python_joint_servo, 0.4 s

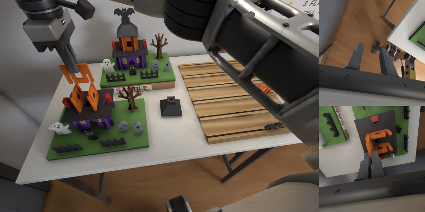R joints 100 -11 -85 50 -84 99 -20, 486 96 212, 0 0 -100, -99 15 0, 5. L joints 109 90 -98 118 95 -99 -142, 329 402 167, 0 -1 -100, 17 -98 1, 34. Torso joints 349. Base. Head -17 50. Camera 114 -22 438, 61 -19 -77, -29 -96 0
right.servo_j([1.747, -0.194, -1.481, 0.866, -1.473, 1.723, -0.346])
right.gripper.move(0.005)
left.servo_j([1.898, 1.569, -1.711, 2.056, 1.664, -1.734, -2.472])
left.gripper.move(0.034)
torso.move(0.349)
base.move(0.000, 0.000, 0.000)
head.move(-0.296, 0.874)

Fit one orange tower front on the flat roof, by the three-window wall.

right.servo_j([1.713, -0.184, -1.500, 0.893, -1.488, 1.692, -0.334])
right.gripper.move(0.000)
